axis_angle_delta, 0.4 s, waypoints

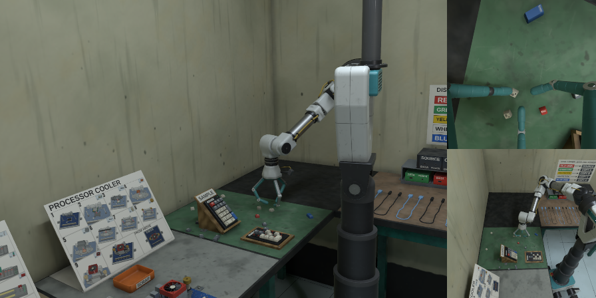R 399 -359 18, 0 1 -100, 36 93 0, 39, tips 0 -26 168, 22 13 168, -22 13 168. Base. Camera -156 1266 724, 42 -88 -24, -91 -42 -6

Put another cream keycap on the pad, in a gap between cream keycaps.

position: 0.8 -2.7 -2.4; rotation: -0.08 -0.39 -0.92 1.1; gripper: 3.9; thumb: 0.0 0.0 0.0; index: 0.0 0.0 0.0; middle: 0.0 0.0 0.0
base: 0.0 0.0 0.0
